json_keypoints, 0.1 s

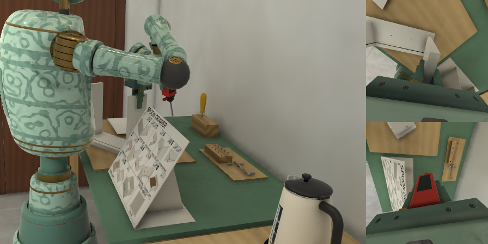R 394 -122 352, 26 5 -97, 92 29 26, 42. L 335 77 224, -1 -1 -100, 54 -84 0, 15. Base. Camera -81 -1507 644, 35 89 -28, 94 -35 7
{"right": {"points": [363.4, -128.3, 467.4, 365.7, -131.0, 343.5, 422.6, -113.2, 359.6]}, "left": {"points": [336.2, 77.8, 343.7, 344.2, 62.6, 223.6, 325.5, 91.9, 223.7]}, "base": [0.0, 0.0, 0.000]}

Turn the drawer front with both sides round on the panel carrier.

{"right": {"points": [365.0, -128.7, 467.9, 371.7, -129.9, 345.4, 419.5, -114.9, 358.8]}, "left": {"points": [372.8, 67.3, 343.3, 378.9, 60.0, 223.3, 365.8, 75.6, 223.4]}, "base": [0.2, 0.1, 0.000]}
